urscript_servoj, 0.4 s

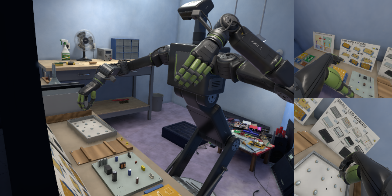R joints 54 52 -59 107 40 -66 47, 550 -225 123, 11 1 -99, 99 10 11, 0, tips 16 41 121, 23 56 124, 6 56 123, -10 40 63, -21 39 57. L joints 65 77 -25 126 72 -93 91, 438 329 388, 35 -42 -84, -76 -65 1, 96, tips 15 12 123, 21 -106 124, 4 -106 125, -13 -107 122, -28 -104 102. Torso joints 409. Base. Camera 919 828 513, -55 -78 -29, -82 56 5
servoj([0.9495, 0.9025, -1.0306, 1.8707, 0.6902, -1.1508, 0.8271]) # right
rq_move(255) # right
set_thumb([0.016, 0.041, 0.121]) # right
set_index([0.023, 0.056, 0.124]) # right
set_middle([0.006, 0.056, 0.123]) # right
set_ring([-0.010, 0.040, 0.063]) # right
set_little([-0.021, 0.039, 0.057]) # right
servoj([1.1294, 1.3377, -0.4422, 2.1929, 1.2641, -1.6267, 1.5900]) # left
rq_move(0) # left
set_thumb([0.015, 0.012, 0.123]) # left
set_index([0.021, -0.106, 0.124]) # left
set_middle([0.004, -0.106, 0.125]) # left
set_ring([-0.013, -0.107, 0.122]) # left
set_little([-0.028, -0.104, 0.102]) # left
set_torso([0.409])
set_base([0.000, 0.000, 0.0000])

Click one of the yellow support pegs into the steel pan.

servoj([0.9502, 0.9089, -1.0431, 1.9571, 0.6069, -1.1567, 0.9091]) # right
rq_move(210) # right
set_thumb([0.016, 0.031, 0.124]) # right
set_index([0.023, 0.062, 0.126]) # right
set_middle([0.006, 0.062, 0.125]) # right
set_ring([-0.010, 0.041, 0.066]) # right
set_little([-0.021, 0.039, 0.060]) # right
servoj([1.1299, 1.3379, -0.4417, 2.1929, 1.2650, -1.6271, 1.5899]) # left
set_base([0.000, 0.000, 0.0002])
